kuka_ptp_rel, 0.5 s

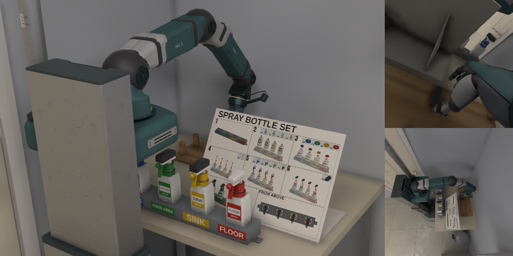R joints -3 76 61 76 -161, 569 1 91, 6 -20 -98, -97 21 -10, 51, tips 15 2 124, 15 92 125, 6 44 74. Torso joints 824. Base. Camera -945 -946 889, 74 55 -38, 58 -81 -4

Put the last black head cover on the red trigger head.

PTP_REL {A1 0.81, A2 6.72, A3 -9.70, A4 7.37, A5 -7.82}
GRIP(50.6)
